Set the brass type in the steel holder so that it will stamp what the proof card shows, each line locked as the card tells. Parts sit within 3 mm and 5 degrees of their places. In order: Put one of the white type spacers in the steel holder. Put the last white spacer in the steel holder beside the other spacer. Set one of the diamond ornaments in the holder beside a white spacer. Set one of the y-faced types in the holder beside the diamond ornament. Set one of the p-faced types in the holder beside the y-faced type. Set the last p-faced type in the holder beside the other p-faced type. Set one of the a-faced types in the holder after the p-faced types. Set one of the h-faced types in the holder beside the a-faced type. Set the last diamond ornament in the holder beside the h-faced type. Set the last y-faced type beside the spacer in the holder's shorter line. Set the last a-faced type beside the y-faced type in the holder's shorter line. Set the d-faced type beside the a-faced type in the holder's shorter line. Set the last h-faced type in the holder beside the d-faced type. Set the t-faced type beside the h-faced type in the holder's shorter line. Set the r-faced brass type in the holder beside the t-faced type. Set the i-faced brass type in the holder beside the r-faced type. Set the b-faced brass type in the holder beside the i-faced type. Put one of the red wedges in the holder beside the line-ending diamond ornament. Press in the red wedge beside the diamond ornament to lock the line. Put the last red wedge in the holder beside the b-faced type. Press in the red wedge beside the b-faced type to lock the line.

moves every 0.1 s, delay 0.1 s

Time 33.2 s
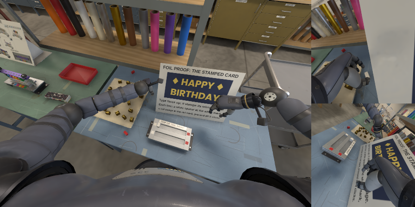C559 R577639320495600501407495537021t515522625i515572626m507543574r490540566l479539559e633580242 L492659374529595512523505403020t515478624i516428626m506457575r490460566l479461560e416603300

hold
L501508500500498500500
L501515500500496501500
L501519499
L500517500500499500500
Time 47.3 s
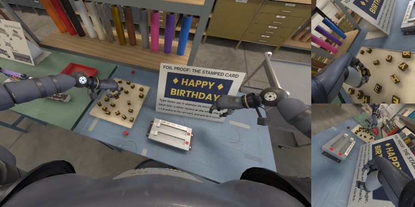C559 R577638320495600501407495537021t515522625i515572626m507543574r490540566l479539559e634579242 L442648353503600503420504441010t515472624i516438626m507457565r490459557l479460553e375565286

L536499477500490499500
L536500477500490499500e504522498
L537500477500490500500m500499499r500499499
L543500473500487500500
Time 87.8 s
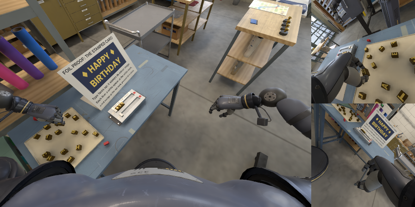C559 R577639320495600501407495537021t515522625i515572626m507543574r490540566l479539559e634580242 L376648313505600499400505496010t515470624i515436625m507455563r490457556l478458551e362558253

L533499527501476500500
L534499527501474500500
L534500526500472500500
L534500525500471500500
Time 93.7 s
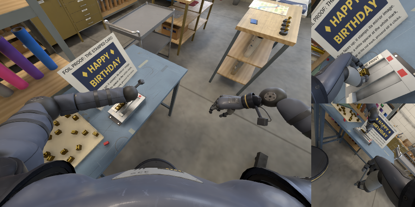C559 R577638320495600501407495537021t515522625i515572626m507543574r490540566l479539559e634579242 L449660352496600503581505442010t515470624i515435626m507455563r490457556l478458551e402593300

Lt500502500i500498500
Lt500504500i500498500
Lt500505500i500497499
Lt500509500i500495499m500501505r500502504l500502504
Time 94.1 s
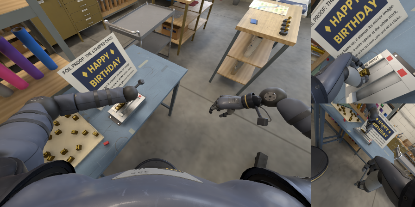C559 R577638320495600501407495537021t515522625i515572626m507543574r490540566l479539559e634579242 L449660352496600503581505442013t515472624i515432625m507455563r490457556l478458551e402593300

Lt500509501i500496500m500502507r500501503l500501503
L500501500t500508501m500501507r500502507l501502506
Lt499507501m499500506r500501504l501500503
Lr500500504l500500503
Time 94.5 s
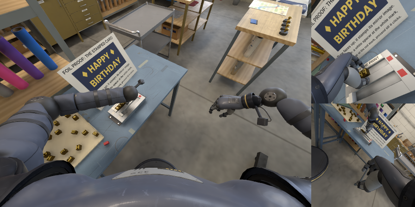C559 R577638320495600501407495537021t515522625i515572626m507543574r490540566l479539559e634580242 L449660352496600503581505442021t515478624i515428625m507457571r490459562l479460556e402593300

Lr500500502l500500502e501510493
Li500501500m500500502r500500502e502521485
Lt500503500r500500502e505527481
L500502499500500500500r500500502l500500501e507529479
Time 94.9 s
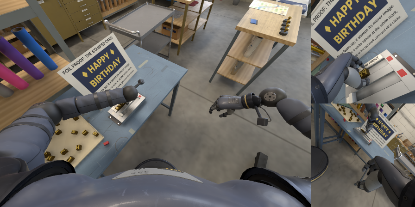C559 R577639320495600501407495537021t515522625i515572626m507543574r490540566l479539559e634580242 L449660352496600503581505442023t515480624i515428625m506457574r490459565l478460558e403600295

Lt500502500m500499500r500501501e509529479
Le511528479
L500501500t500501500e514527478
Ll501501501e517526478
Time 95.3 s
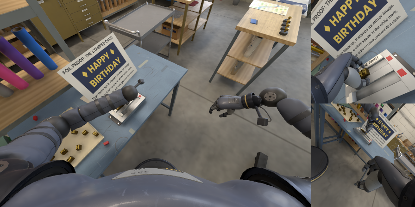C559 R577638320495600501407495537021t515522625i515572626m507543574r490540566l479539559e634579242 L449660352497600503581504442023t515480624i515428625m506456574r490460566l478460559e407611286

Lt500500501e519525478
Le521524478
Lt500499500e524522478
Le526521478
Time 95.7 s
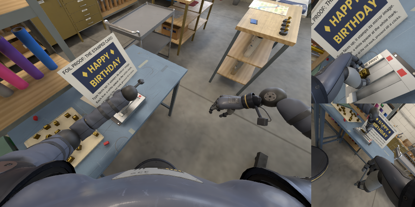C559 R577639320495600501407495537021t515522625i515572626m507543574r490540566l479539559e633580242 L449660352497600503581504442023t515480625i515428625m506456574r490460566l479461560e416621277

Lt500499500e529519479
Le531518479
Lt500498500e533516480
Le536513480
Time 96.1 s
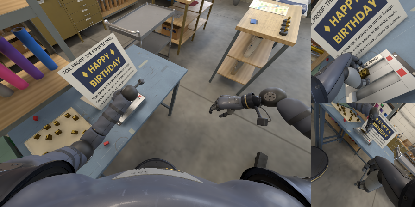C559 R577639320495600501407495537021t515522625i515572626m507543574r490540566l479539559e633580242 L449660352497600503581504442022t515480625i515428625m506456574r490460566l479461560e428629268

L499496500e526508488
L499484500e510501500
L498473500
L497470498500503500500
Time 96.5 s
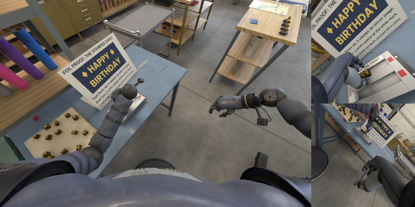C559 R577639320495600501407495537021t515522625i515572626m507543574r490540566l479539559e633580242 L448653352496600503581505442021t515478625i515428625m506456574r490460566l479461560e435630267

L489477490500510500500
L475487479500523500500e462502470
L460496471500535500500
L445500468500542500500
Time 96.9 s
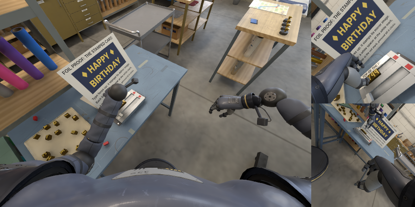C559 R577639320495600501407495537021t515522625i515572626m507543574r490540566l479539559e633580242 L438647344497600504559505420021t515478625i515428625m506456574r490460566l479461560e419630255

L436500470500545500500
L433500477500544500500
L435499484500538499500
L440498491500531499500
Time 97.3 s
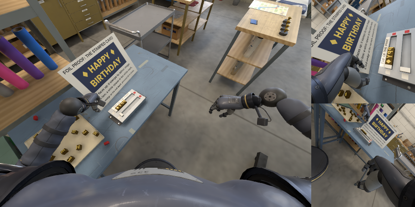C559 R577638320495600501407495537021t515522625i515572626m507543574r490540566l479539559e634580242 L412648334499600504500504400021t515478625i515428625m506456574r490460566l479461560e382607233

L444498494500527499500
L444499495500524499500e467440498
L444500496500521499500e481459502
L443500495501519500500e492482503
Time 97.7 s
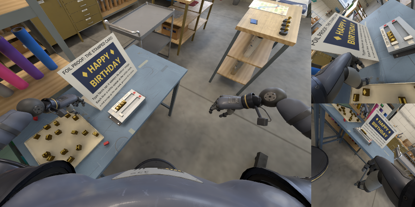C559 R577639320495600501407495537021t515522625i515572626m507543574r490540566l479539559e634580242 L388647331501600504464504407021t515478625i515428625m506456574r490460566l479461560e367582231

L438500492500519500500e499499505
L434499487500519499500
L435499480501517499500
L439502472501514500500
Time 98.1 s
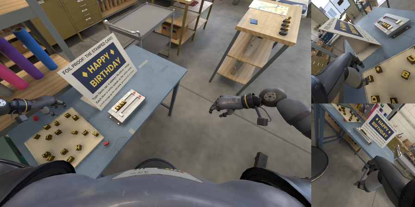C559 R577639320495600501407495537021t515522625i515572626m507543574r490540566l479539559e634580242 L360647325503600504442505419021t515478625i515428625m506456574r490460566l479461560e367583233

L447507465500510501500
L459512465499506501500
L476519473e500503502
L489522485499502500500
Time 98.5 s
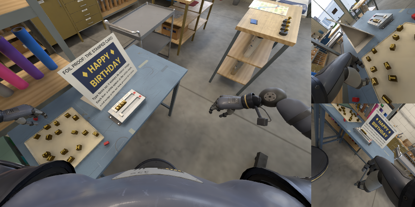C559 R577639320495600501407495537021t515522625i515572626m507543574r490540566l479539559e634580242 L342651312504600505434506425021t515478625i515428625m506456574r490460566l479461560e368585235

L497519494
L500513499
L501507500499500501500
hold
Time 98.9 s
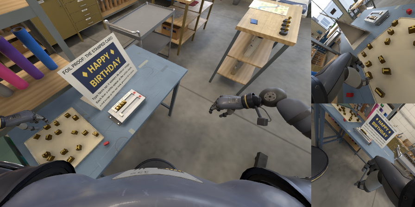C559 R577639320495600501407495537021t515522625i515572626m507543574r490540566l479539559e634580242 L341657311504600504433505426021t515478625i515428625m506456574r490460566l479461560e369587236

hold
hold
hold
L498502501500502500500
L496505502500504500500
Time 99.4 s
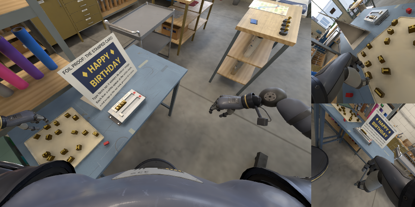C559 R577639320495600501407495537021t515522625i515572626m507543574r490540566l479539559e634580242 L341657311503600504433505426021t515478625i515428625m506456574r490460566l479461560e369588237

L496508503500504500500
L498512502500503500500
L499515501
L500516500
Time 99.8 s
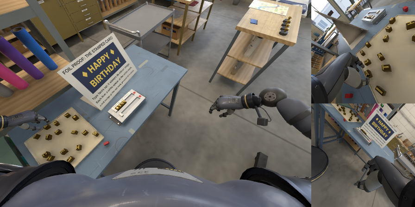C559 R577639320495600501407495537021t515522625i515572626m507543574r490540566l479539559e634580242 L340662311504600503429505430021t515478625i515428625m506456574r490460566l479461560e370590243

L500510500
hold
hold
hold
Lt500495500i500505500
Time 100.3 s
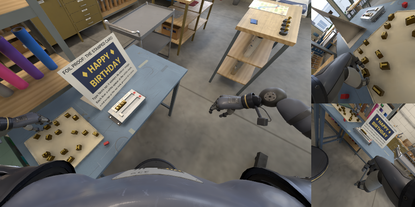C559 R577639320495600501407495537021t515522625i515572626m507543574r490540566l479539559e634580242 L340665312504600503429505430021t515478625i515428625m506456574r490460566l479461560e371592244

hold
Lt500495500i500505500
Lt500495500i500505500
Lt500495500i500505500
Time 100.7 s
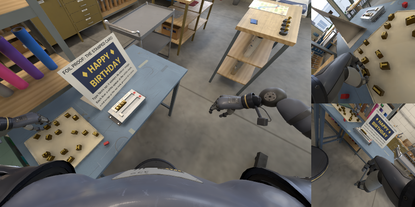C559 R577639320495600501407495537021t515522625i515572626m507543574r490540566l479539559e634580242 L340665312503600504429505430012t515472625i515434626m506456574r490460566l479461560e371592244

Lt500500499i500506500
Lt501494498i501507498l500500499
Lt501487496i502513496m500500497r500500497l500500498
Lt502479494i503517494l501500497
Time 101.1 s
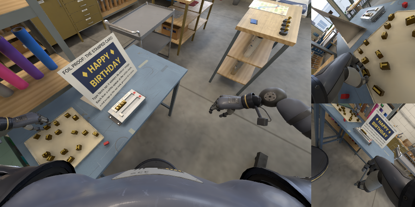C559 R577639320495600501407495537021t515522625i515572626m507543574r490540566l479539559e634580242 L340665312503600503429505430011t515472624i516437625m506456573r490460565l479461559e371592244

L500500500m500500497r500500497
Lt502480494m500500497r500500497l501499497
Li502517494m500500497r500500497e504506501
Lm500500497r500500497l500500498e507511502
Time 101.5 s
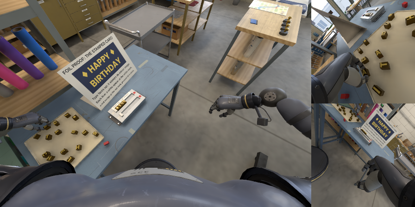C559 R577639320495600501407495537021t515522625i515572626m507543574r490540566l479539559e634580242 L340665312503600503429505430010t515471624i516437625m506456570r490460562l479461556e371592244

Lm500500497r500500497l500500498e507512503
L500497500e507511502
L500484500m500500497r500499498l500499498e503505495
L500468500
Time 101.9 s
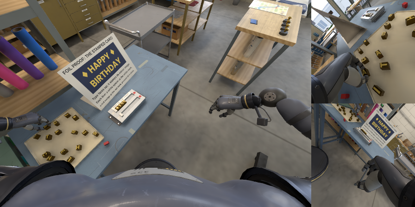C559 R577639320495600501407495537021t515522625i515572626m507543574r490540566l479539559e634580242 L340663312504600504429505430010t515471624i515437625m506456566r490460558l479460553e374597244

L501455501m500500497r500499498
L503447505m500499498r500499499l500499499
L509442519
L516439535500499500500r499499499l500499499
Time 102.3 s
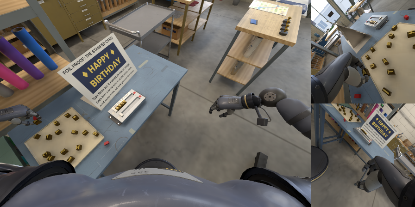C559 R577639320495600501407495537021t515522625i515572626m507543574r490540566l479539559e634580242 L342641315503600504429505430010t515471624i515437625m506455563r491459557l478459552e370591240

L527440547500496500500
L538443551500493499500
L549450545500490499500r500498499e495487512
L556458537500487500500
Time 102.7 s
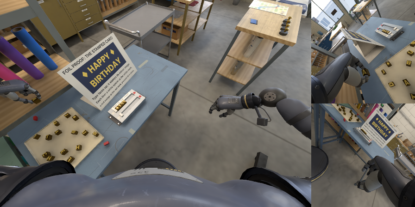C559 R577639320495600501407495537021t515522625i515572626m507543574r490540566l479539559e634580242 L357617335503600503436504423010t515471624i515437625m506455563r490458556l478458551e367584246

L562473526501484500500
L565484519501481499500
L568495512501477499500
L569500508501475500500e503508501
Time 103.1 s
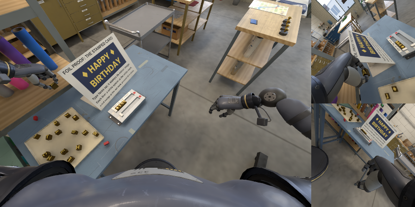C559 R577639320495600501407495537021t515522625i515572626m507543574r490540566l479539559e634580242 L384609344501600504460504409010t515471624i515437625m506455563r490457556l478458551e367584246

L570506505500472499500e511523513
L569510505500468499500e520533527
L569521507501465499500e533543539
L568533510501462500500e549552546
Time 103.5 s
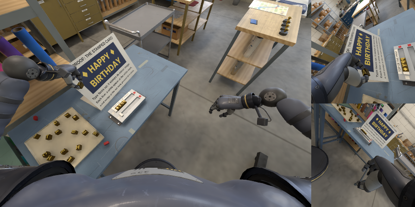C559 R577639320495600501407495537021t515522625i515572626m507543574r490540566l479539559e634580242 L414614347499600504504504400010t515471624i515437625m506455563r490457556l478458551e376597257

L567544513501459500500e568557549
L567550516501457500500e582552546
L562555517500457500500e586541538
L554555516500461501500e581528528
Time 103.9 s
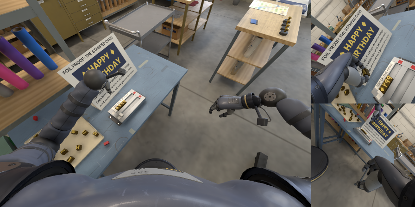C559 R577639320495600501407495537021t515522625i515572626m507543574r490540566l479539559e633580242 L441635353498600504561504421010t515471624i515437625m506455563r490457556l478458551e408618276

L536552511500473501500e557517513
L517546505500485501500
L504536501500493500500
L499524499
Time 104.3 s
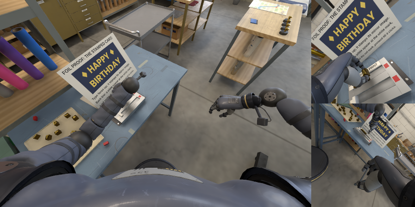C559 R577639320495600501407495537021t515522625i515572626m507543574r490540566l479539559e633580242 L452654357496600503581505441010t515471624i515437625m506455563r490457556l478458551e424623278

L499512500
hold
hold
L499500499
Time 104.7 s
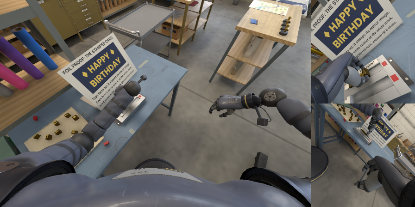C559 R577639320495600501407495537021t515522625i515572626m507543574r490540566l479539559e633580242 L452657357496600503581505441010t515471624i515437625m506455563r490457556l478458551e425624277

hold
hold
hold
hold
L500501500
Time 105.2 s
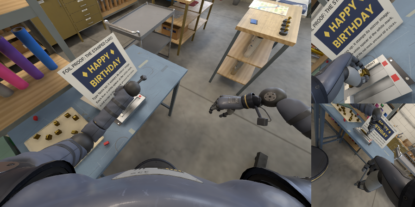C559 R577639320495600501407495537021t515522625i515572626m507543574r490540566l479539559e634580242 L452657357496600503581505441010t515471624i515437625m506455563r490457556l478458551e425624277

L499502500
L498503498
L498503497
L499504498
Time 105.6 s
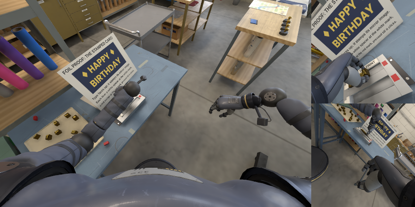C559 R577639320495600501407495537021t515522625i515572626m507543574r490540566l479539559e634580242 L451658356496600503581505441010t515471624i515437625m506455563r490457556l478458551e424624276

L499504499
L499503498
L499501498
L499501499
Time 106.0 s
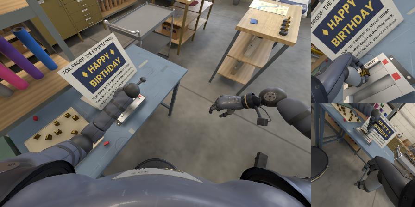C559 R577639320495600501407495537021t515522625i515572626m507543574r490540566l479539559e633580242 L451659355496600503581505441010t515471624i515437625m506455563r490457556l478458551e424625275

L499502499
L499502499
Lt501481495i503518494
hold
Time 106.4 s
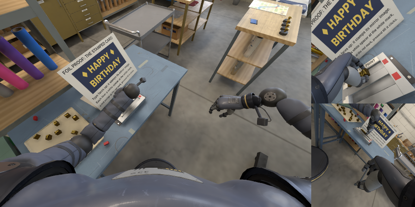C559 R577639320495600501407495537021t515522625i515572626m507543574r490540566l479539559e633580242 L450660356496600503581505441010t515471624i515437625m506455563r490457556l478458551e424625275

hold
Lt500491497i501509497
Lt500500499i500501500
Lt500502500i500499500
Lt500503500i500498500
Lt500504500i500497499
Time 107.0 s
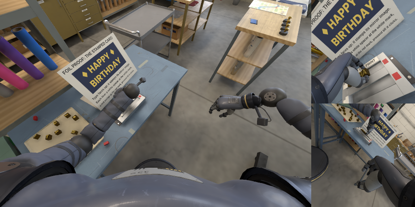C559 R577639320495600501407495537021t515522625i515572626m507543574r490540566l479539559e633580242 L450660355496600503581505441013t516472624i515434626m506455563r490457556l478458551e424625275

Lt499507500i500494499m500500502r500501502l500501501
Lt499508500i500494500m500501506r500504504l501503503
Lr500501505l501502505
Lt499506501m500500506r500501503l500501503
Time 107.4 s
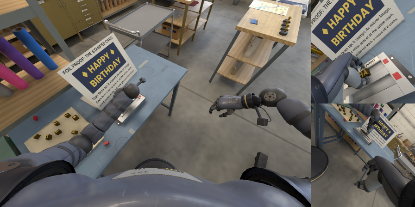C559 R577639320495600501407495537021t515522625i515572626m507543574r490540566l479539559e634580242 L450660355496600503581505441021t515478624i515428625m506456568r490460559l479461554e424625275

Lm500500505r500499505l500500502
L500495500m500501505l500499503
L500484500i500501500m500500502
L501474501500501501500t500499500m500500502r500500502l500500503
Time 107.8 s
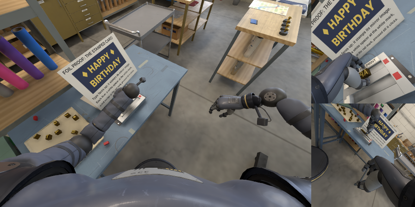C559 R577639320495600501407495537021t515522625i515572626m507543574r490540566l479539559e634580242 L450657355496600503581505441025t515482625i515428625m506457573r490459564l478460558e424624276

L502472501500503500500t500497500
L507476502500511500500r500501501e492493508
L515481503500522500500r500501501l501500501e486492506
L521484504500530500500e483492504
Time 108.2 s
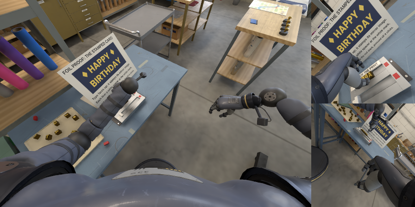C559 R577639320495600501407495537021t515522625i515572626m507543574r490540566l479539559e633580242 L453648356496600503573505432022t515479625i515428625m507456574r490459565l478461559e422623278

L524485505500535500500
L521487504500530500500
L513492503500519500500
L506496502500510500500
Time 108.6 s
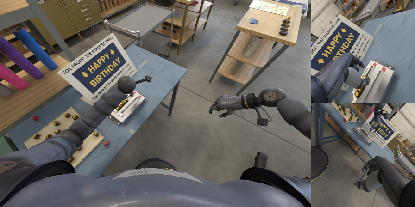C559 R577639320495600501407495537021t515522625i515572626m507543574r490540566l479539559e634580242 L462642358497600504535505406021t515479625i515428625m507456574r490460566l479461560e415619280

hold
L501500499
hold
hold
B500500504
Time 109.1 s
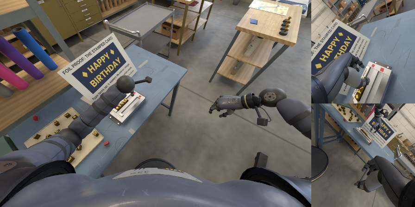C559 R577639320495600501407495537021t515522625i515572626m507543574r490540566l479539559e634580242 L463641358498600505532505405021t515479625i515428625m507456574r490460566l479461560e414619280

B500500515
B500500531
R498500501 L498500500 B500500547
L497500500 B500500559
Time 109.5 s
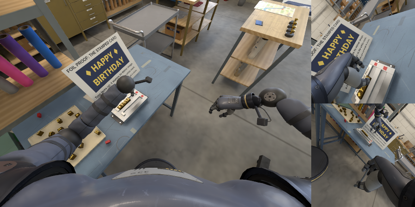C559 R577639320495600501407495537021t515522625i515572626m507543574r490540566l479539559e632580245 L463641358497600505532505405021t515479625i515428625m507456574r490460566l479461560e413619279

B500500567
L498500500 B500500570
B500500569
B500500564
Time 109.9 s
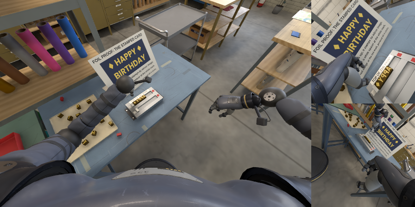C559 R577639320495600501407495537021t515522625i515572626m507543574r490540566l479539559e633580245 L462641358498600505532505405021t515479625i515428625m507456574r490460566l479461560e413619278

B500500555
L501500500 B500500543
B500500528
hold
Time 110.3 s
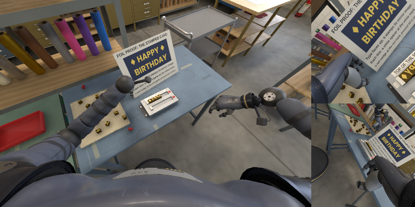C559 R577639320495600501407495537021t515522625i515572626m507543574r490540566l479539559e634580243 L463641358498600505532505405021t515479625i515428625m507456574r490460566l479461560e414619279

R502500499 L502499500
hold
L501500500
hold
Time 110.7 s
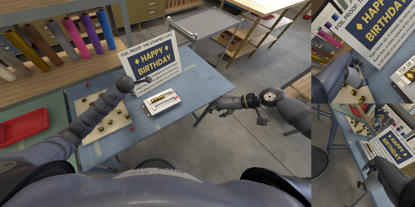C559 R577639320495600501407495537021t515522625i515572626m507543574r490540566l479539559e633580242 L463641358498600505532505405021t515479625i515428625m507456574r490460566l479461560e414619280

hold
hold
hold
L498500497500501500500
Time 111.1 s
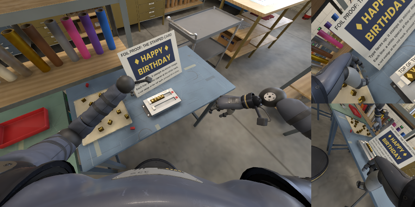C559 R577639320495600501407495537021t515522625i515572626m507543574r490540566l479539559e634580242 L463641358498600505532505405021t515479625i515428625m507456574r490460566l479461560e414619280

L493501492500503500500
L483504481500507500500
L472506469500512500500
L464508459500515499500
